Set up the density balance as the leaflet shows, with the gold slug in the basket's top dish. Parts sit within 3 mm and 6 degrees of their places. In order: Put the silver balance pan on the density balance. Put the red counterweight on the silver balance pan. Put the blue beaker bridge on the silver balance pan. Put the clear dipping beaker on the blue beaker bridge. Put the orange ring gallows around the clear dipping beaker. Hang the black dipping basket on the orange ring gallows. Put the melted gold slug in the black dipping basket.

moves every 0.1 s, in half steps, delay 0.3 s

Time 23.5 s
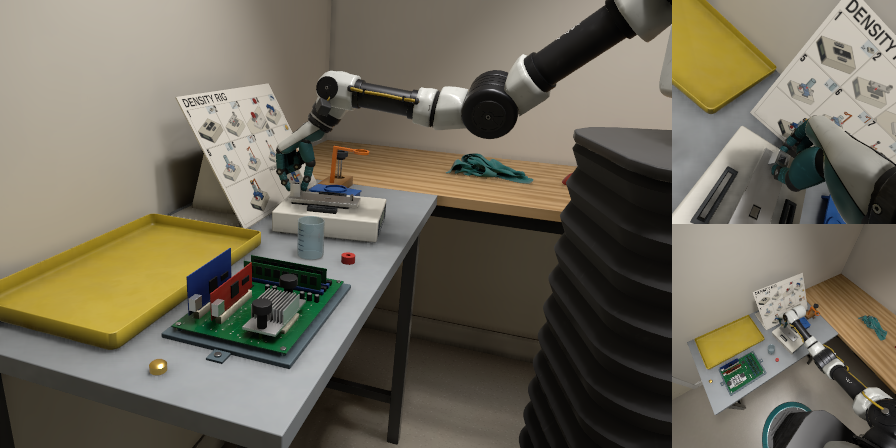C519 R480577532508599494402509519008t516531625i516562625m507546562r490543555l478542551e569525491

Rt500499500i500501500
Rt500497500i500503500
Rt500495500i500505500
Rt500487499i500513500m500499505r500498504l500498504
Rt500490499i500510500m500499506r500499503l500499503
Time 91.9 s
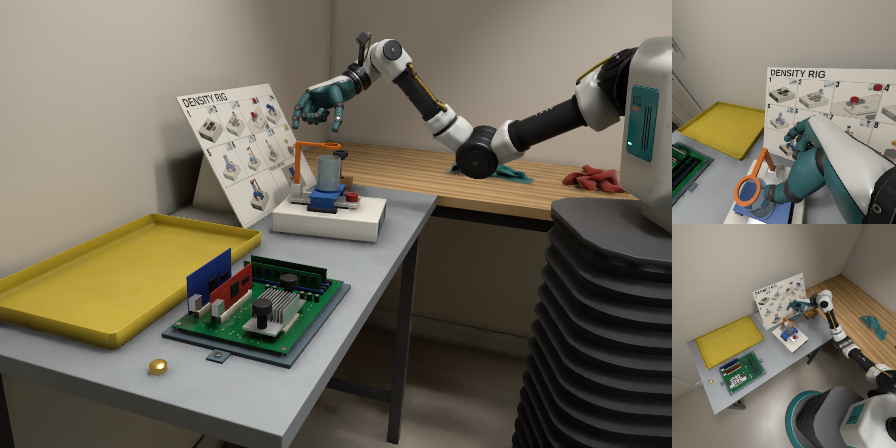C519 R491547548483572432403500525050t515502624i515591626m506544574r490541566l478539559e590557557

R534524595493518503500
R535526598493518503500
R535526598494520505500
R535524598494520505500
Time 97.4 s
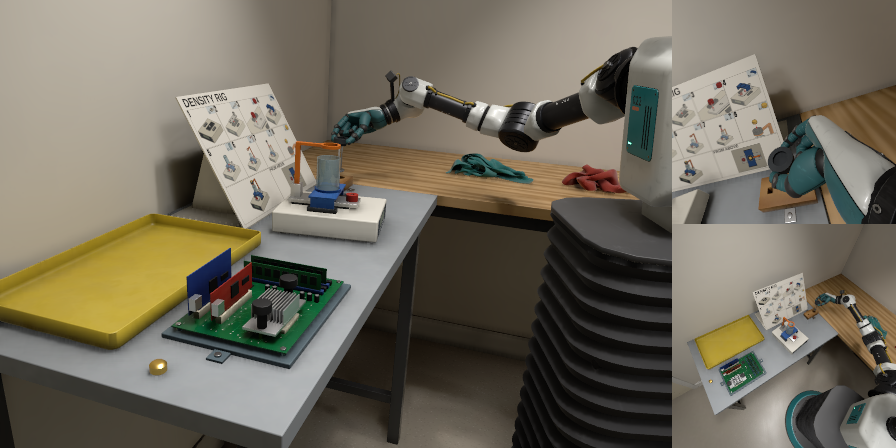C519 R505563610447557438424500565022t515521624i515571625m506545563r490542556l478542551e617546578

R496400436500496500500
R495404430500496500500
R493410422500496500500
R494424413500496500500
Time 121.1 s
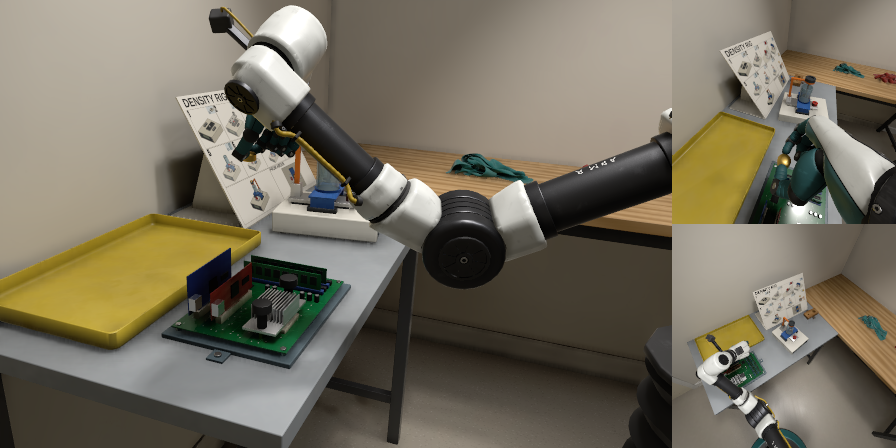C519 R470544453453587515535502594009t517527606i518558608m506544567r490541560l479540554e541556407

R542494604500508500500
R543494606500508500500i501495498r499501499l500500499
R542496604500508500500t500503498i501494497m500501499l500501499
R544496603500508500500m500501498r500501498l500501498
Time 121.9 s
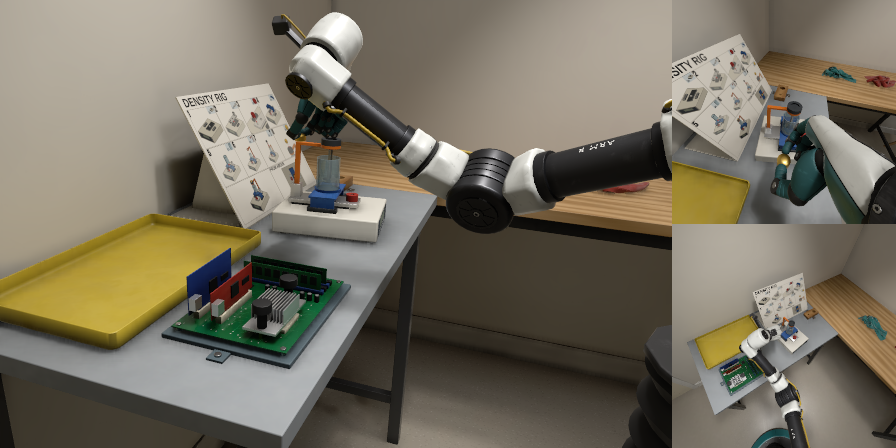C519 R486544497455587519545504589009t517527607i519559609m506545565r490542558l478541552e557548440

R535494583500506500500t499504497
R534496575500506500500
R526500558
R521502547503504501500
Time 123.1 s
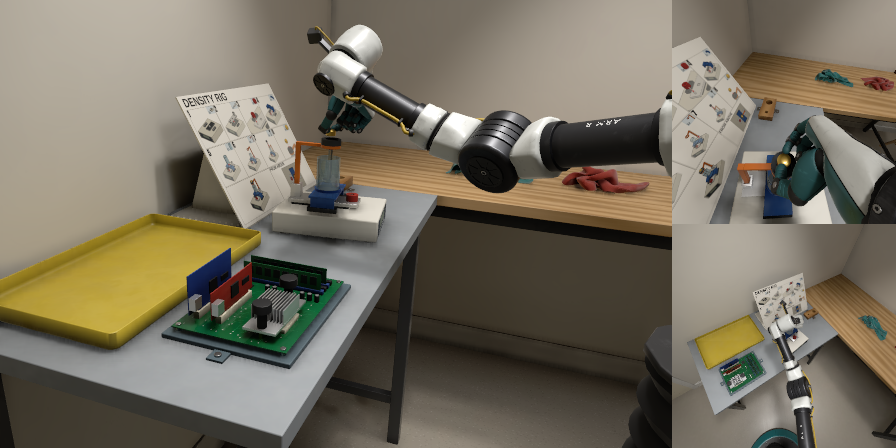C519 R497548530457588521552505585010t517527607i519559608m506545564r490543556l478542551e562538449

hold
hold
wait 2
R504496498
hold
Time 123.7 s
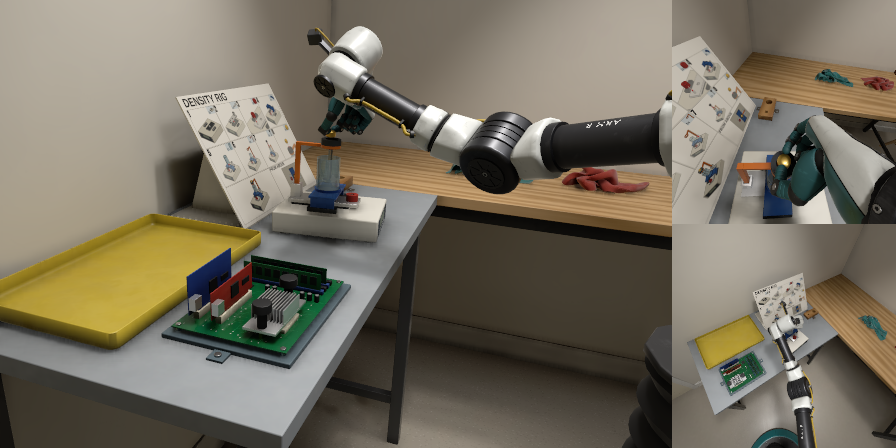C519 R498549530457588522552505585010t517526606i519558608m506545566r490542558l479541553e562538449

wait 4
R505496496
R506496495
hold
hold
hold
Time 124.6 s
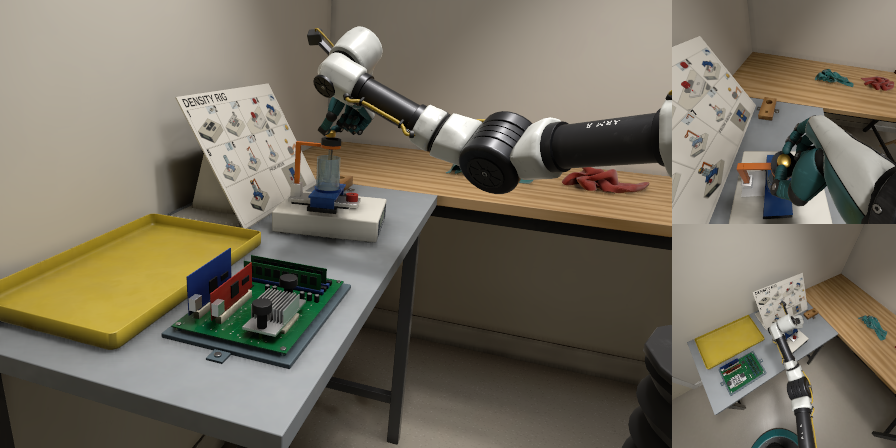C519 R498549530457588522552505585010t517526606i519558608m506545566r490542558l479541553e563538449

R504496498501498502500
R506498499500498504500
R506500499
R505500498
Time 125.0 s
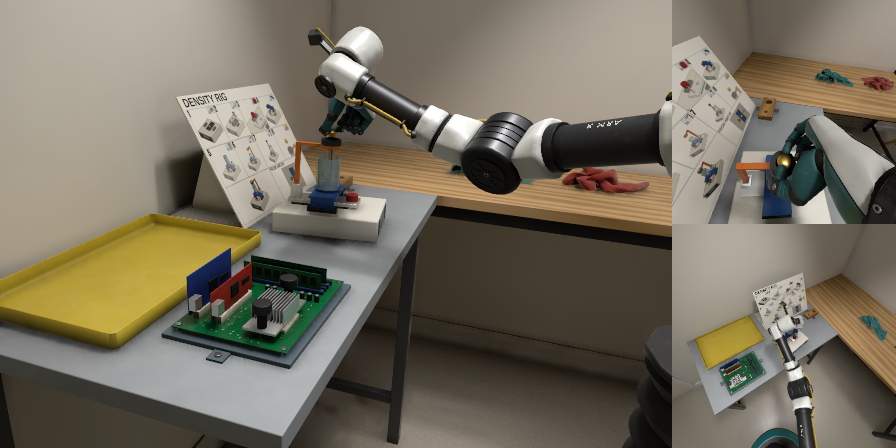C519 R498549530456587521551505586010t517526606i519558608m506545566r490542558l479541553e563538449

R503500497
R503502497
R503504497
R503504497
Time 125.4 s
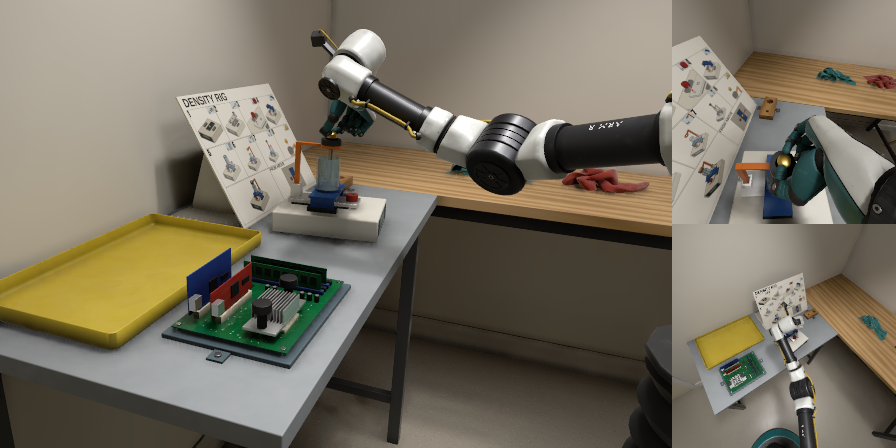C519 R498550530455587521551506586010t517526606i519558608m506545566r490542558l479541553e565539450

hold
hold
hold
Ri500498499
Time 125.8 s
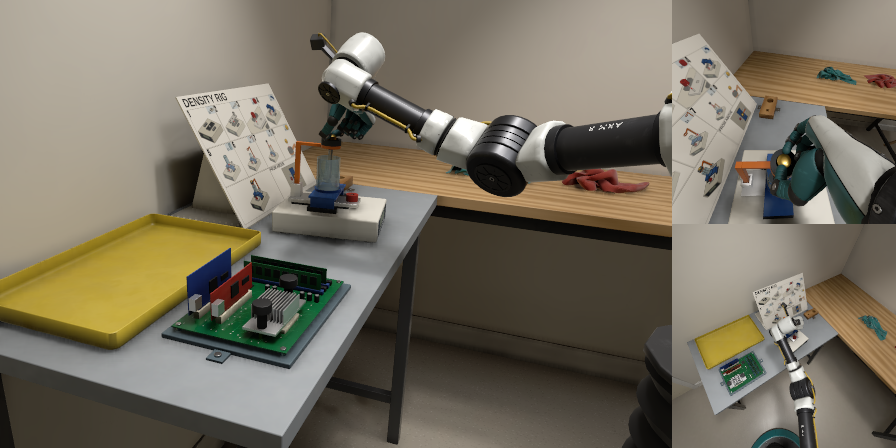C519 R498551530455587521551506586010t517526606i519558608m506545566r490542558l479541553e566539450

Rt499500500i500499500
Rt500498500i500502500
Rt500495501i500504500
Rt499492501i499514499m500500502r500500502l500499501
Rt500495500i499512500m500499505r500499504l500499504
Rt500501500i498508500m500499505r500499505l500499504
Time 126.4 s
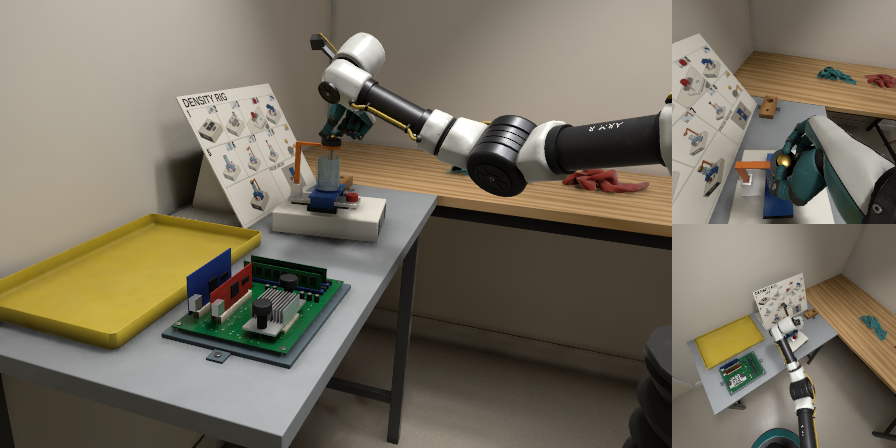C519 R498551530455587521551506586013t516525606i518560608m506545566r490542558l479541553e565539450

Rt501503499i499502500m500499505r500499504l500499504
R506488495m500500504r500499503
R512476492r500500502l500500502
R520460491r500500502
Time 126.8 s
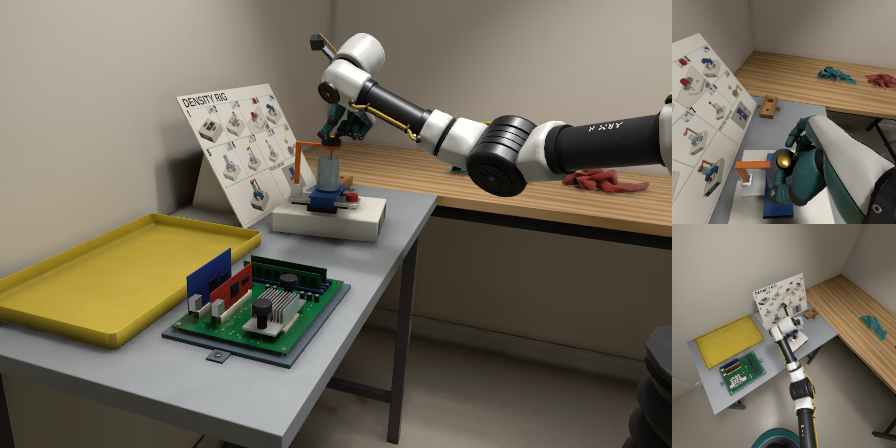C519 R498551530455587521551506586020t516522607i517571608m506544571r490541563l478540557e565539450

R527446488l501500501
R528438485
R528436485
R528440485
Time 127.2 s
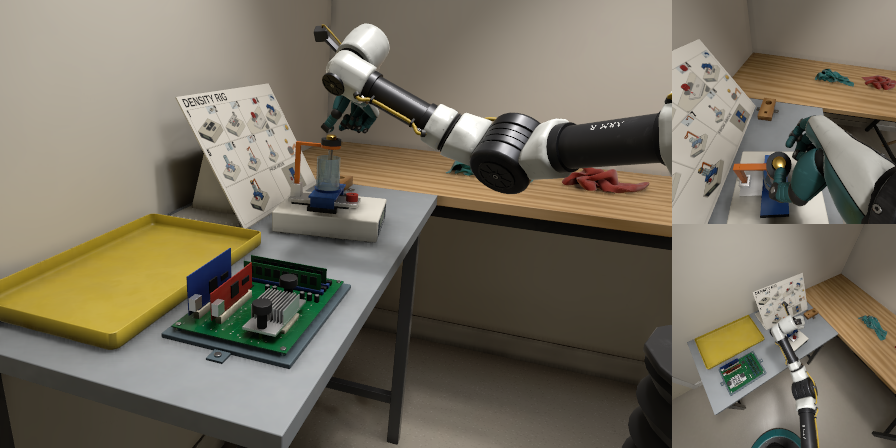C519 R502543528455587521551505586020t517523606i517571607m506544574r490541566l479539559e569538453

R525448487500500500500
R519462489
R510480493
hold
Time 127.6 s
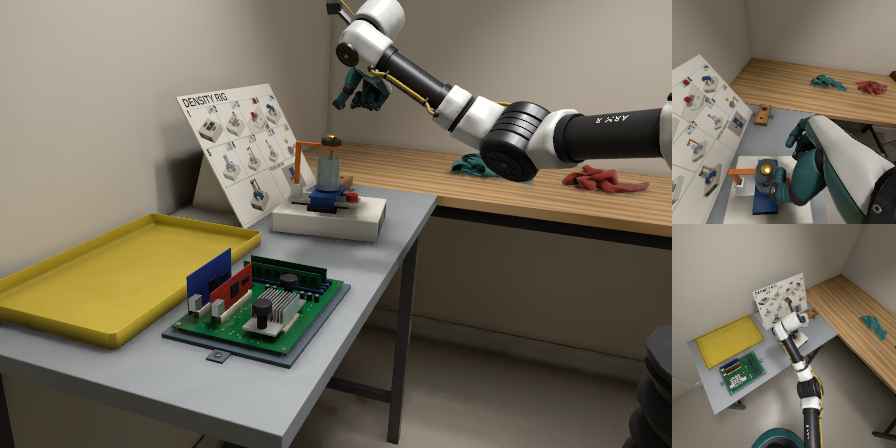C519 R506533526455587521551505586020t517523606i517571607m506544574r490541566l479539559e572534456

hold
hold
R495494478502500505500t499495501i499506500
R485492456506502508500t498487509i499511508
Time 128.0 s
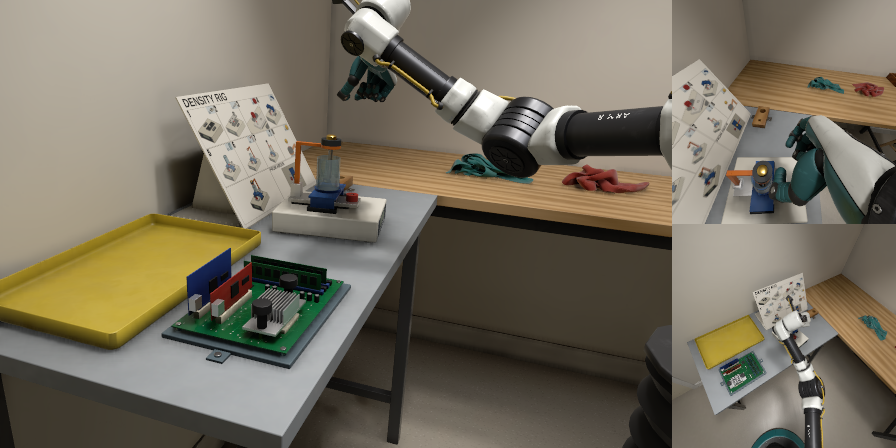C519 R507531526455587521551505586020t517523606i517571607m506544574r490541566l479539559e572533456

R478490435508502514500
R471490421509500516500i499507507
R467490412510500517500i499503502
R463490407511500519500
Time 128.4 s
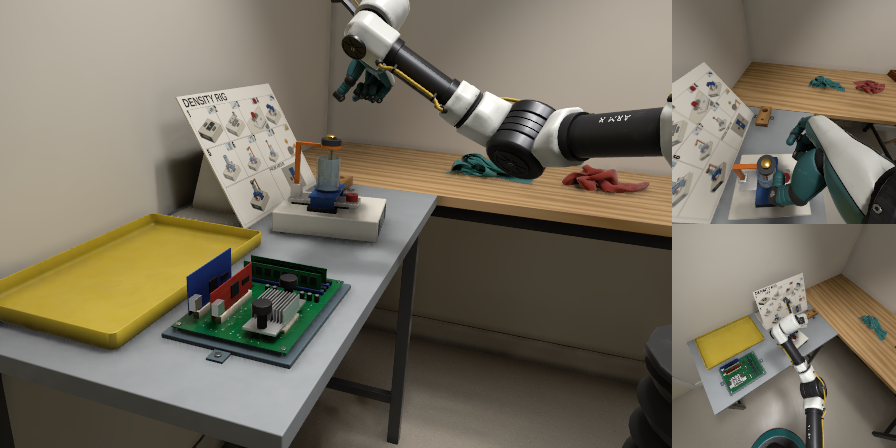C519 R503530519451583525552505585035t515513613i516581614m506544574r490541566l479539559e576535457

R460490406511500519500
R459490409511500519500
R461490412511502519500
R465490417510502517500
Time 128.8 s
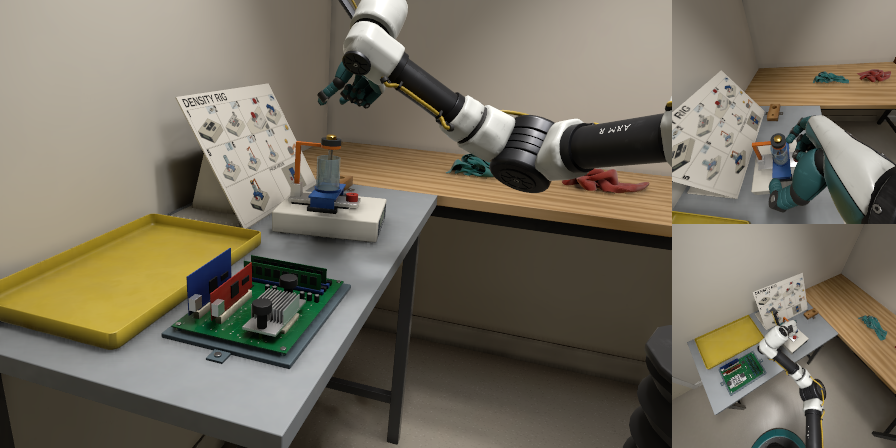C519 R495528498439573532551505586039t515510615i515584616m506544574r490541566l479539559e573543454

R472492427508500514500
R477492438508500512500
R480492450508500512500
R483494457507500510500
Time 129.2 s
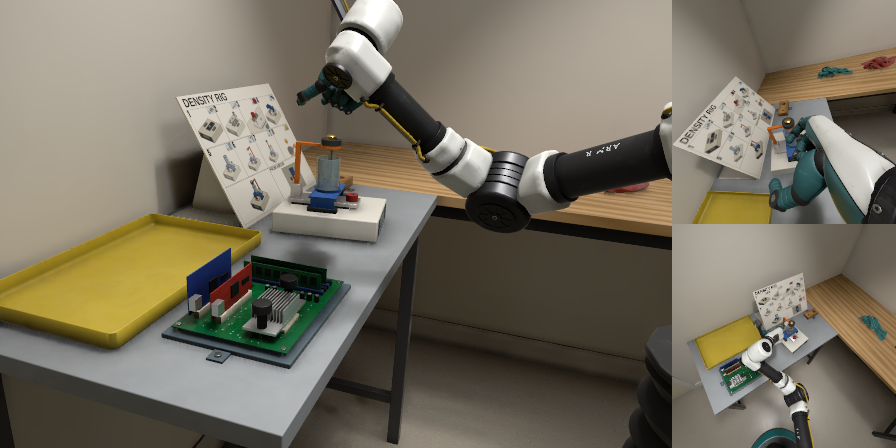C519 R488527484432564536551506586039t515510615i515584616m506544574r490541566l479539559e562554440

R491496475
R498496490
hold
hold
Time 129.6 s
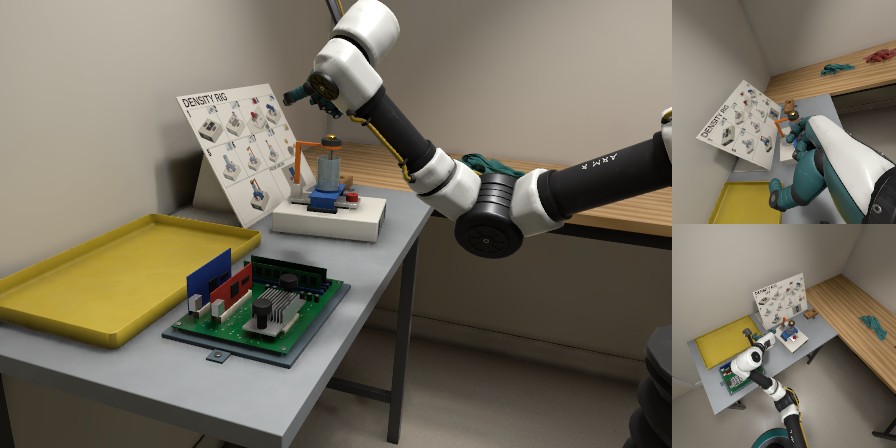C519 R484526476429558539551505586039t515510615i515584616m506544574r490541566l479539559e557558431

hold
hold
hold
R501496497
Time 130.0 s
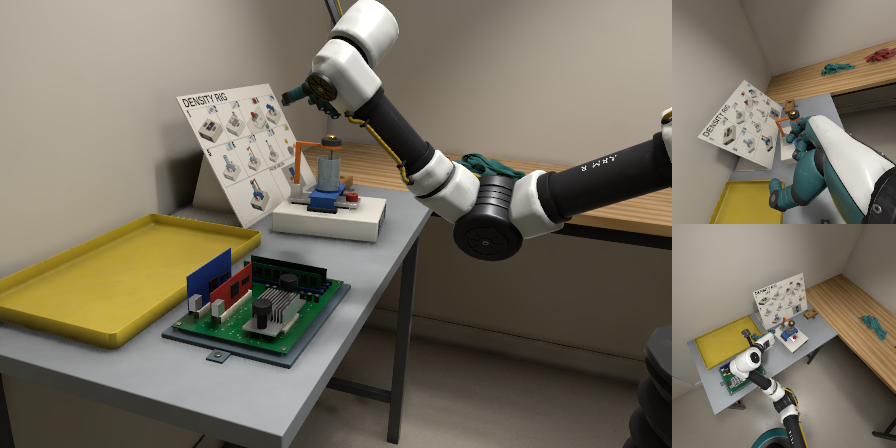C519 R484526476428558539551505586039t515510615i515584616m506544574r490541566l479539559e557558431

hold
hold
R502496499
hold
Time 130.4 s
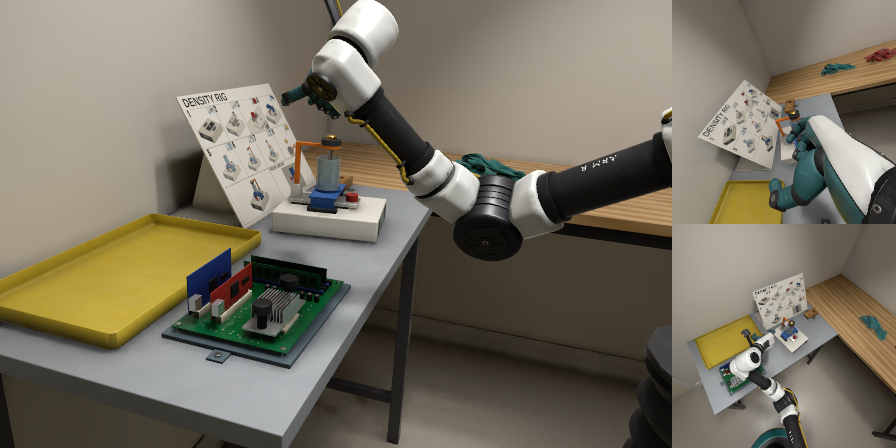C519 R484526476428558539551505586039t515510615i515584616m506544574r490541566l479539559e557558431

hold
hold
hold
hold
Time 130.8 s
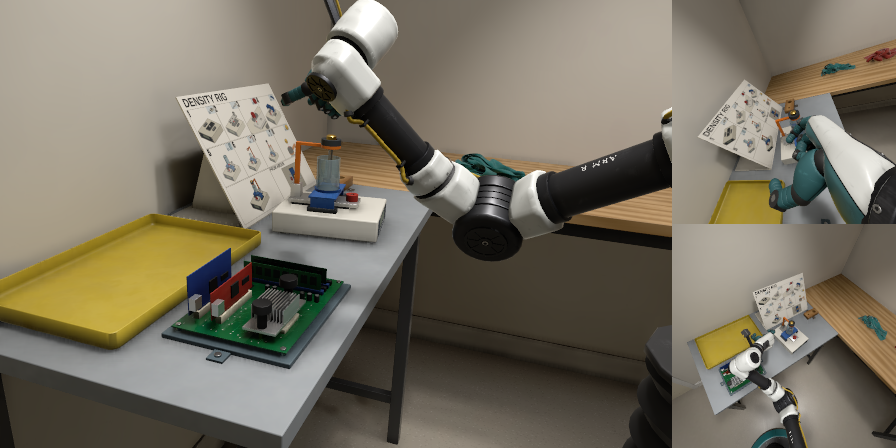C519 R484526476428558539551505586039t515510615i515584616m506544574r490541566l479539559e557558431

done
